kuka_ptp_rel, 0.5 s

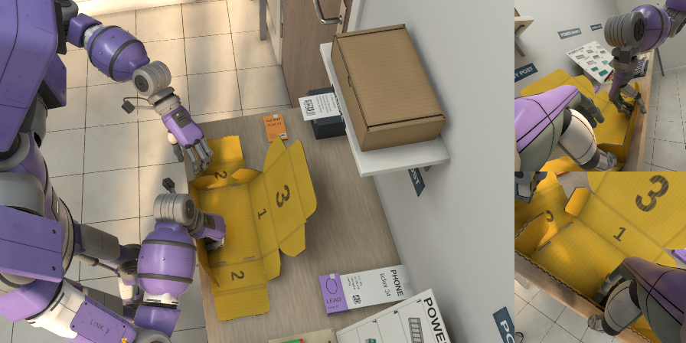R joints 46 29 -67 119 24 -96 70, 320 -31 19, -33 1 -94, 94 2 -33, 19, tips 15 27 125, 20 60 124, 4 62 124, -13 61 121. L joints 18 68 -31 130 80 -34 -15, 321 127 116, 1 -34 -94, -58 76 -28, 51, tips 15 -13 125, 21 -79 126, 4 -79 125, -12 -80 122. Torso joints 511. Base. Camera 392 -522 1214, 7 47 -88, 98 -18 -2

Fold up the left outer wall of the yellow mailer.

R: GRIP(21.7)
L: PTP_REL {A1 5.13, A2 -12.97, A3 -1.82, A4 7.15, A5 -32.10, A6 -27.03, A7 34.88}
L: GRIP(50.3)
